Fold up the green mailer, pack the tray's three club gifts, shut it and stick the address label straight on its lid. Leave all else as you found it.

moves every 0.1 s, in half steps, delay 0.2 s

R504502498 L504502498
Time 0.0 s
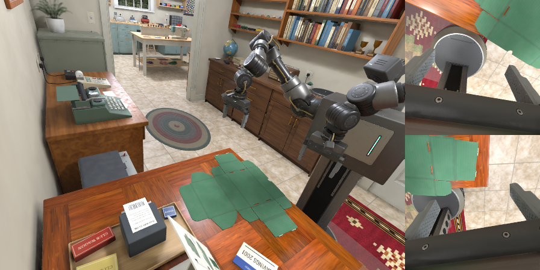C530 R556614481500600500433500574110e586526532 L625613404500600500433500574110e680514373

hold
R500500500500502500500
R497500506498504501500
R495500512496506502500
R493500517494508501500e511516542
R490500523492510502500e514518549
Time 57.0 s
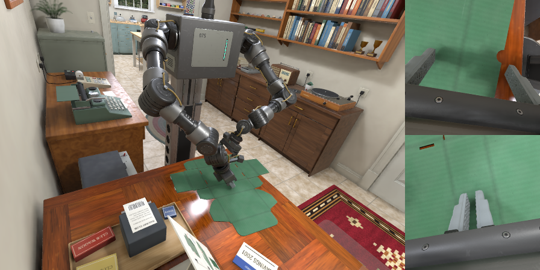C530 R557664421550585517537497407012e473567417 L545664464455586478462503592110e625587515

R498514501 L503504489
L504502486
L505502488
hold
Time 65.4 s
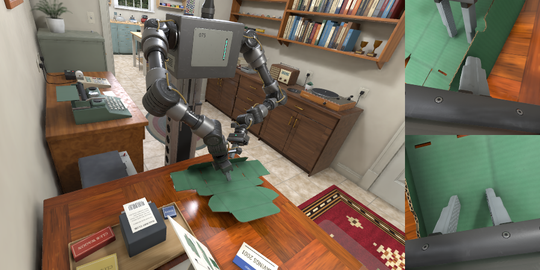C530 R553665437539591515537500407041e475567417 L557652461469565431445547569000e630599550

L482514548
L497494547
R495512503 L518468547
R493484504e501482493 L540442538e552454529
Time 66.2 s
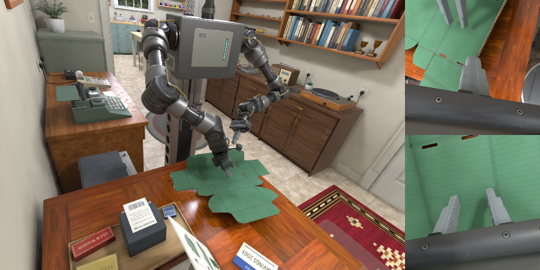C530 R550659440535592515538500407048e475562415 L566639475469565431447548570000e642589561

L589492437499512489500
R498502501 L589494433499512489500
L583494438499510489500
L553496463501506493500
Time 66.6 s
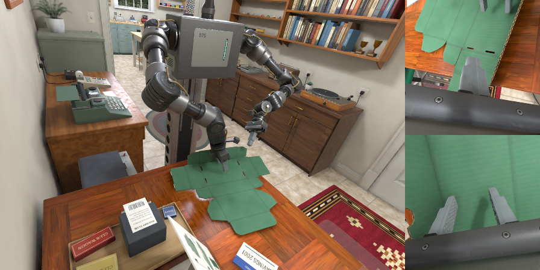C530 R547657445532594513537500407050e475560415 L582636464468566432455552572000e649579556

L519498488
hold
hold
hold
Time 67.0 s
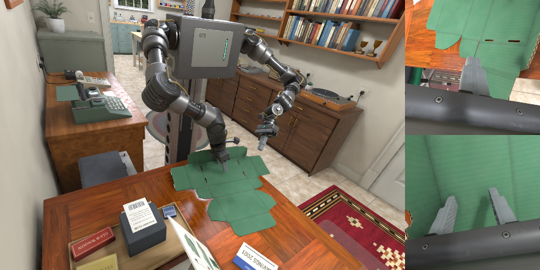C530 R547657445532594513538500407050e475560415 L591635457469568434460554574000e652573552

hold
L498500501
R501502502
L498500501
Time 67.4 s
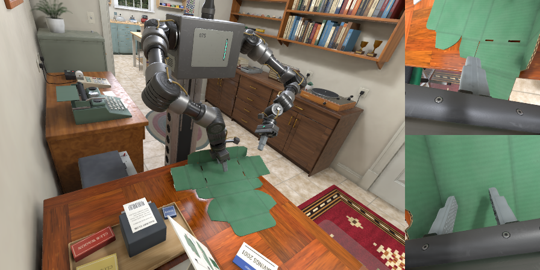C530 R547657445532594513538500407050e475560415 L591635457469568433460554574000e652573552

hold
hold
R496512502500502500500
R496524505 L501502493
R495530507500504500500 L506512460499502503500
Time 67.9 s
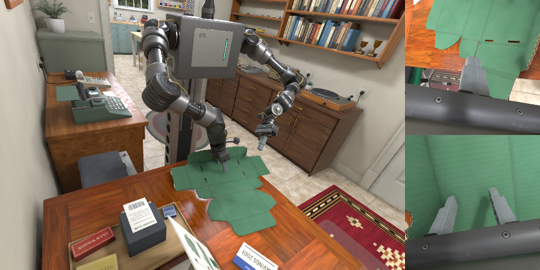C530 R547657445532594513538500407050e476561415 L591635457469568433460554574000e652574552

R497530506 L514522423498504505500
R498530501500504500500 L518528405497504506500e479512430
R500526500 L518530402497504506500
R500516500 L519530404498504505500
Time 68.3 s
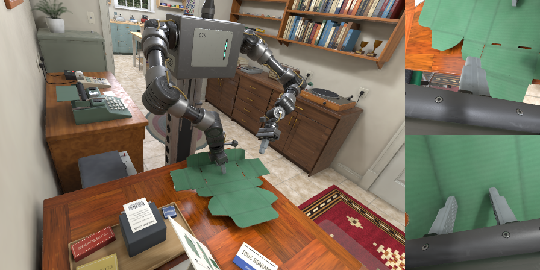C530 R546664446532594512535500406050e475566417 L592639446466566433460554574000e648576542

R497512504500498500500 L519530404498504505500
R487512523500494500500 L521530403496504505500
R476512544501490502500 L522530400497502506500
R468514560501488502500 L520530401498502505500
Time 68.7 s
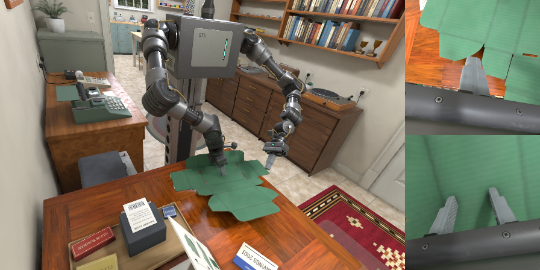C530 R546665446533594512535499406050e475567417 L596645426460563433460553574000e640579526

R466514559501488502500e497514506 L518526409497502504500
R476514540 L511516444
L505506479500500500500
hold
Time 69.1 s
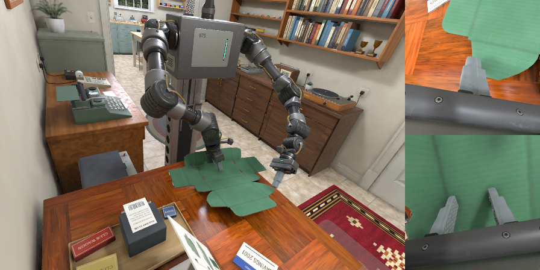C530 R542665455532594514541500409049e474568417 L599650408457560433459553574000e630579511

L501500502
R496512509
hold
R491512514500496500500
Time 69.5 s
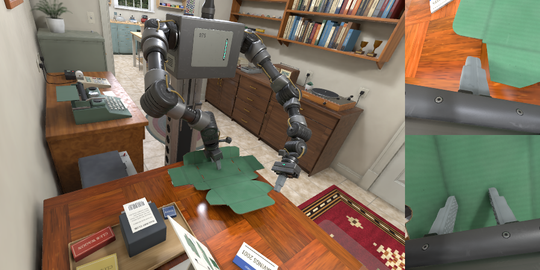C530 R541665456531594514542500409050e474568417 L600651405456560433459553574000e627579508

R484512526501490502500 L500500500
R481512528501488502500
R487514518
hold
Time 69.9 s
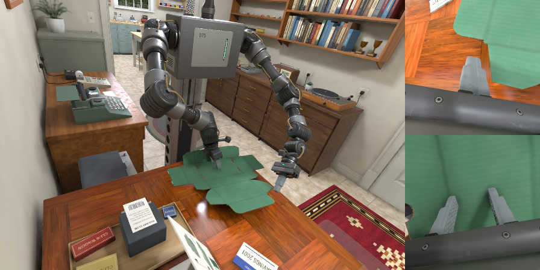C530 R540665459531594516546500411049e474568418 L600651405457560433459553574000e627579508

L499500498
hold
L496512493
L488530481500502500500
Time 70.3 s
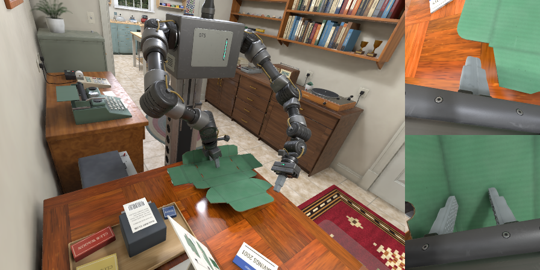C530 R540665460531594516547500412049e473568418 L599651405457560433459553574000e627579508

L480544470500504500500
L476544467500504500500
L473530471
L473516478
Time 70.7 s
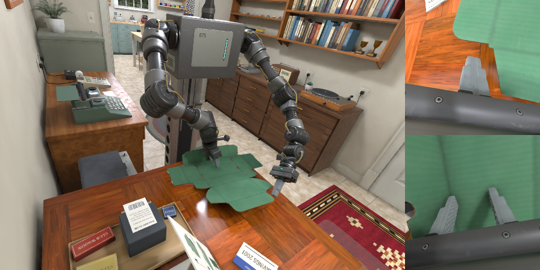C530 R540665460531594516547500412049e473568418 L596658401455560434461553575000e614581498

L474506480499500498500
L472504481
L472494485500500500500
L478470496
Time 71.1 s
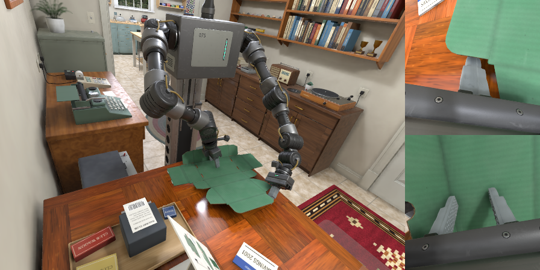C530 R540665460531594516547500412049e473568418 L592661397455560434461553575000e604581493

R497510504 L488456507
R499498503 L495468507
R496482500501498502503 L499488503
R483458489500500500500
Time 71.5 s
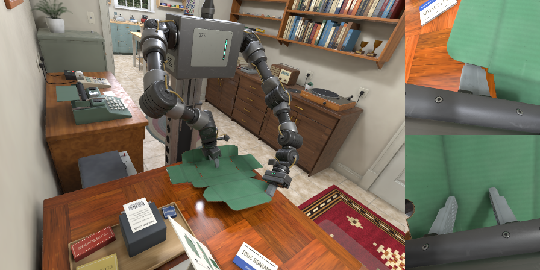C530 R539665460530594516547500412050e473569418 L587655396455560434461554575000e613581497

R464450474499502503511
R441468461497504504500e453458475
R426490451497504506507e437468479
R419500445497504506500e426476485
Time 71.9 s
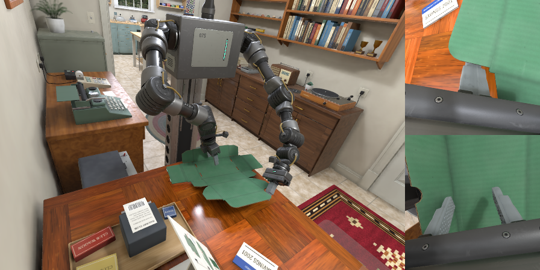C530 R535658458529594516546500411061e470564415 L587654396455560434461553575000e613580497

R416502443497504506508
R416502445497504506500
R416502445497504508507
R416500445497504508500
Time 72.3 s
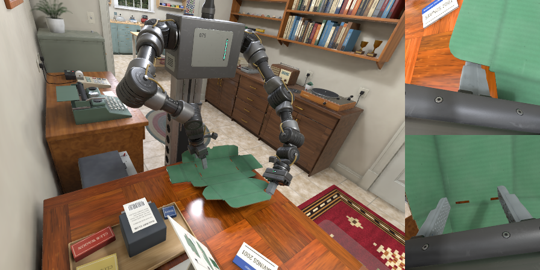C530 R516657446525596512543500410076e450556411 L587654396455560434461553575000e613580497

R424506450497504506500e437478501
R447526464497504504500
R475542482
R493538495
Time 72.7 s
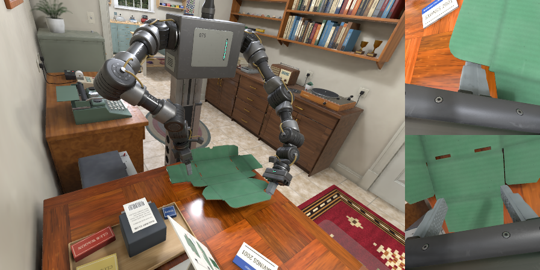C530 R500658435521597509541500409083e437553412 L587654396455560434461553575000e613580497

R499526498
R500520500
R499518503
hold
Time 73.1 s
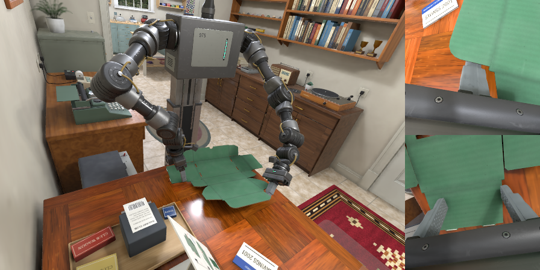C530 R498665433521597509540500408083e437557413 L587654396455560434461553575000e613580497

R500514500
hold
hold
hold
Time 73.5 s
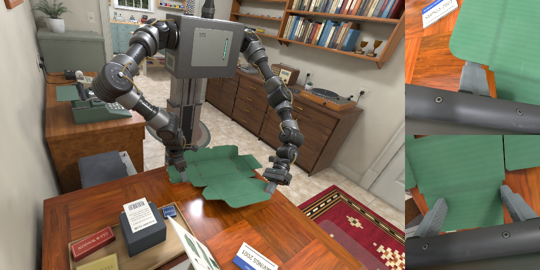C530 R498665433521597509540500408084e438557413 L587654397455560434461554575000e613580497

hold
hold
L503500496
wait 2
L497498499503500501500
L488480504505506502500
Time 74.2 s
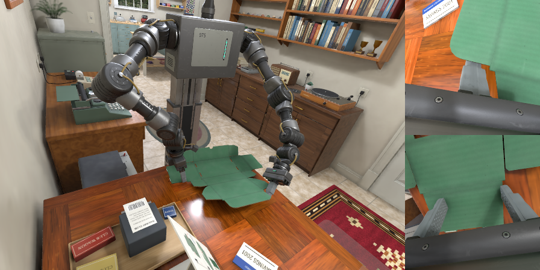C530 R498665433521597509540500408084e438557413 L587654396455560434461554575000e613580497

L478460505511510503500
L472450506514512504500
L469442510514514504500
L468430526517514507500
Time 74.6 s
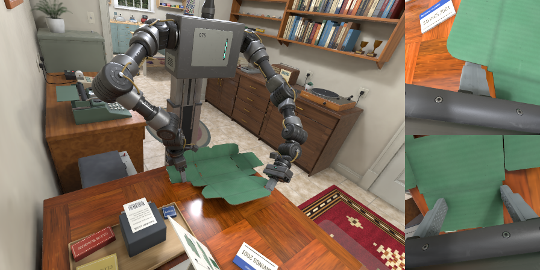C530 R498666433520597509540500408084e438557413 L584647398450563440465548580000e616575496

L467416545523512508500
L466410561523510508500
L468416569522510507500
L472438562519508506500
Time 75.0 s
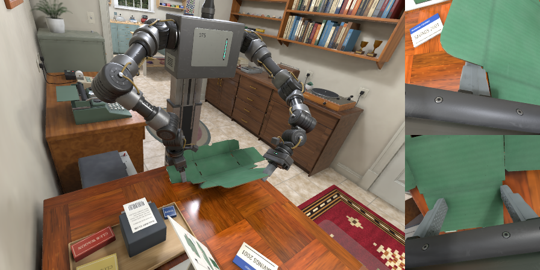C530 R498665433521597509540500408084e438557413 L577630406443568454470535589000e626567498

L475458552514506506500
L478470548512506505500
L478470548512506505500
L479474550512506505500
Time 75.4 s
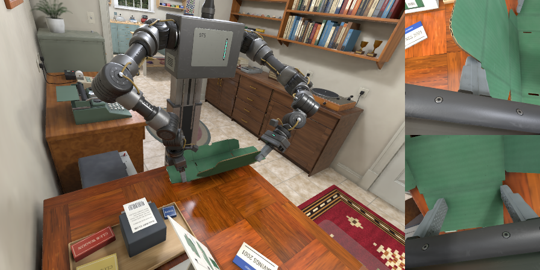C530 R498665433521597509540500408084e438557413 L572619419439570464473524593000e633563502

L478478552510506506500
L477482555510506506500
L478482557511506503500
L478488557510504502500
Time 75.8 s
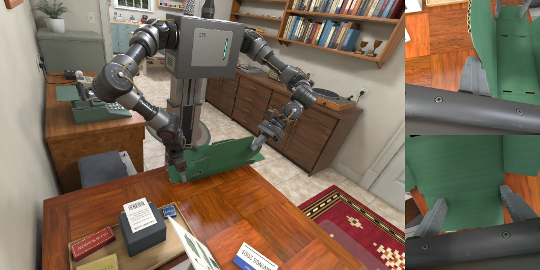C530 R498665433521597509540500408084e438557413 L567614430435571471475516596000e636563506

L479494554507504501500
L477496555507504501500
L476498558506502499500e516502521
L469506575504502495500
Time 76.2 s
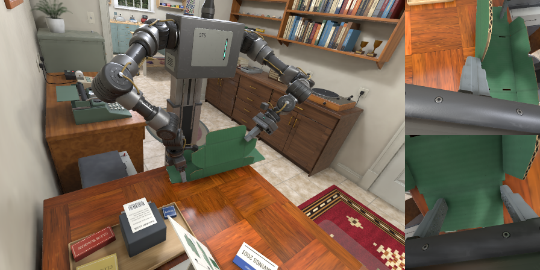C530 R498665433521597509540500408084e438557413 L563612441435572476478512597000e639564510

L464516594504500491500
L460528600504500491500
L463538597503500489500
L464552591503502489500
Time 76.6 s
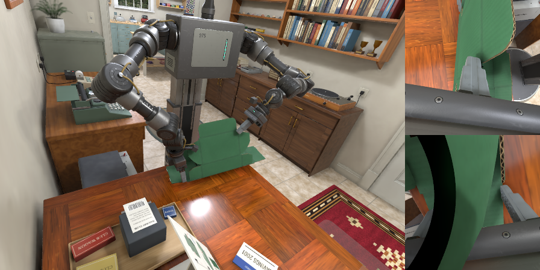C530 R498665433521597509540500408084e437558413 L557614458438576478478510597000e642566516

L467558583503502489500
L476546558503500492500
L488522524
L507486478502500504500
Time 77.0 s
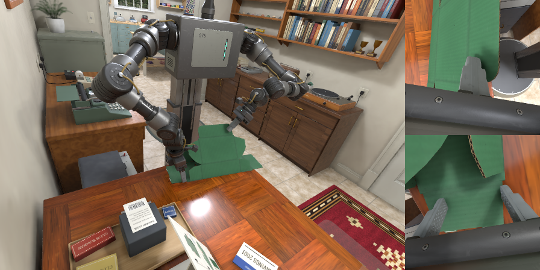C530 R498665433521597509540500408084e438558413 L550625478445581480479510597000e641576522

L523456440500500509500
L532446420498500510500
L534452414498502510500
L534462410498502510500
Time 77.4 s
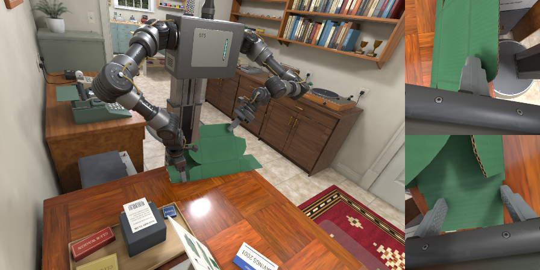C530 R498665433521597509540500408084e438558413 L553619469441578479478509597000e642571520

L535472404497500511500e497472472
L535482404498500513500e490478469
L537492403497500511500e486480465
L540504395491496505500
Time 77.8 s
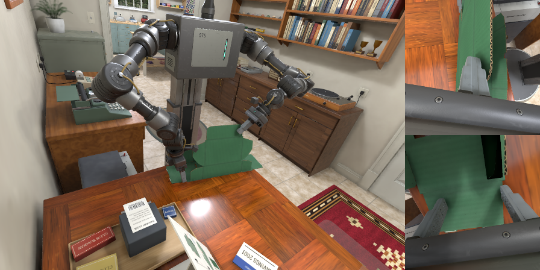C530 R498665433521597509540500408084e438557413 L560612450435573479479509597000e641565513

L542516392486494496500
L540528395483492493500
L541538397480490492500
L540550404480490492500
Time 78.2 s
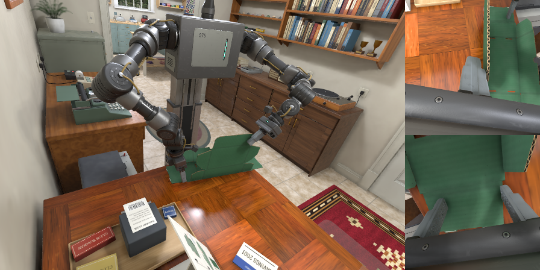C530 R498665433521597509540500408084e438557413 L568615428435570471476517596000e636562505

L541554415482490491500
L548538441487492493500
R498512501 L556512473493494495500
R498502501 L556486520499492498500
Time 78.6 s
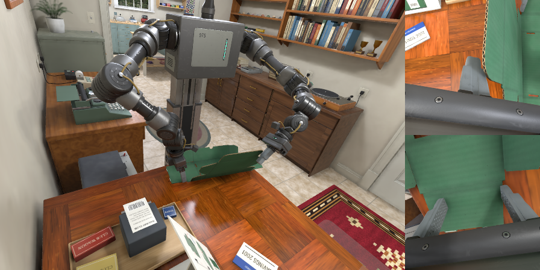C530 R498665433521597509540500408084e438557413 L575623412440569460472529592000e630564500

R502486504500502500497 L549474562509486500500
R510462519499506503497 L531486592519480501500
R525446539499510503490 L512504609524474503500e552512581
R552464547497508504500e570488488 L503516614527472504500
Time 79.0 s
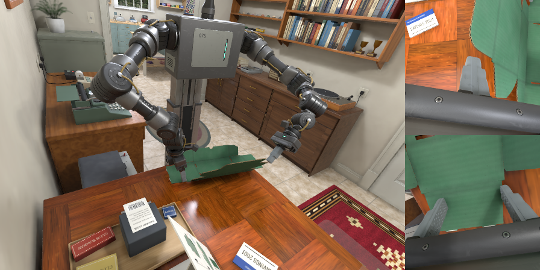C530 R499662435520598509538500408080e438556412 L587620421444572458463524590000e639564510

R581488546497504506492 L503520614527470504500
R596500544497500508500 L505522613525470505500
R595504543497500508495 L504522611525470505500
R581508538497500506500 L493524610522468504500
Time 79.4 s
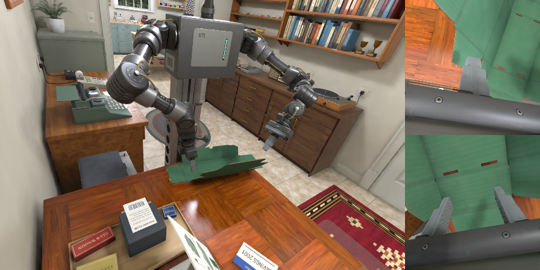C530 R513657444517598506535500406065e457556411 L588624445452578460444507582000e648567528

R562516531498500505500 L480528608520466503500
R533528516499500503500 L468538598516464505500
R512538505e521524514 L458546588512464505500
R500540500e506522511 L448552582508464507500
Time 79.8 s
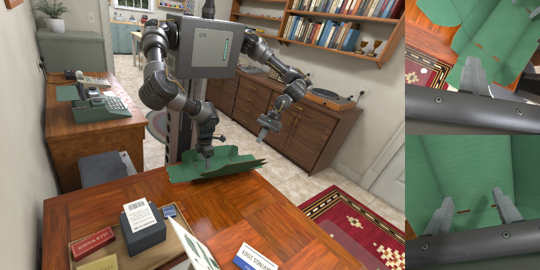C530 R527661450513599505535500406060e475561415 L586630467460582460425495565000e651571543

R500532500 L444552579506464508500
R498518501 L444552579506466508500
L444554577504466507500e465558575
L445554572502464508500
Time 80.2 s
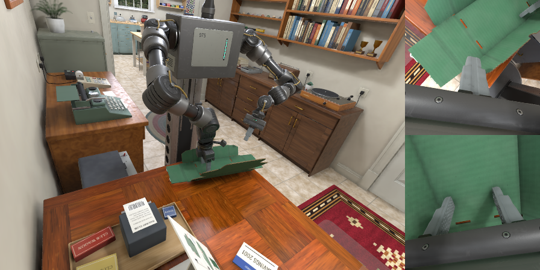C530 R527666450513599505535500406060e476563416 L574641485467583455411487543000e647582556

L449550570502466508500
L470530545501478506500
L491512516
L501502497
